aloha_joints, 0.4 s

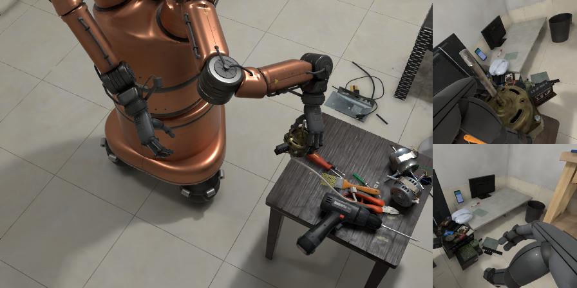R joints -30 67 10 100 -11 -17 33, 391 294 325, -31 60 -74, 92 38 -8, 39, tips 13 13 104, 20 65 105, 5 65 105, -9 34 56. L joints 34 84 -87 114 -46 -100 89, 165 574 243, 28 -28 -92, -59 -81 7, 68, tips 13 1 105, 17 -80 106, 3 -80 105, -11 -80 102. Torso joints 9. Camera 1039 821 1460, -50 -30 -81, -48 88 -2
[0.600, 1.466, -1.518, 1.998, -0.800, -1.738, 1.554, 0.84, 0.013, 0.001, 0.105, 0.017, -0.080, 0.106, 0.003, -0.080, 0.105, -0.011, -0.080, 0.102, -0.524, 1.166, 0.183, 1.745, -0.185, -0.294, 0.574, 0.49, 0.013, 0.013, 0.104, 0.020, 0.065, 0.105, 0.005, 0.065, 0.105, -0.009, 0.034, 0.056, 0.009]

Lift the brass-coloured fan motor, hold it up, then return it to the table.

[0.341, 1.333, -1.580, 2.125, -0.946, -1.683, 1.550, 0.66, 0.016, -0.053, 0.091, 0.017, -0.053, 0.105, 0.003, -0.062, 0.104, -0.011, -0.070, 0.102, -0.598, 1.301, 0.339, 1.402, -0.274, 0.026, 0.522, 0.50, 0.013, 0.013, 0.104, 0.020, 0.066, 0.105, 0.005, 0.066, 0.105, -0.009, 0.034, 0.055, 0.008]
